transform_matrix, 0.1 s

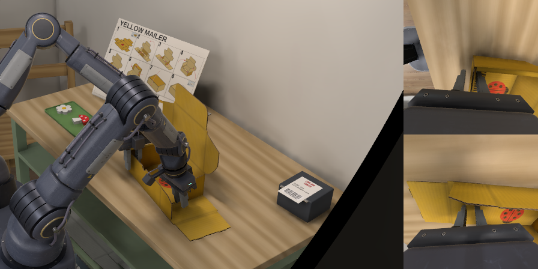R 506 -168 32, 24 4 -97, -6 100 2, 19. L 479 45 50, 0 -1 -100, 99 -11 0, 23. Base. Camera -441 -1342 1161, 56 65 -51, 78 -62 7
right matrix: -0.969 -0.055 0.240 0.506 -0.048 0.998 0.035 -0.168 -0.242 0.023 -0.970 0.032; gripper: 0.019
left matrix: 0.105 0.994 0.003 0.479 0.994 -0.105 -0.005 0.045 -0.005 0.004 -1.000 0.050; gripper: 0.023
base: 0.000 0.000 0.000

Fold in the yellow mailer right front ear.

right matrix: -0.933 -0.197 0.302 0.490 -0.184 0.980 0.069 -0.202 -0.310 0.009 -0.951 0.034; gripper: 0.000
left matrix: 0.106 0.994 0.002 0.480 0.994 -0.105 -0.005 0.044 -0.005 0.002 -1.000 0.049; gripper: 0.000
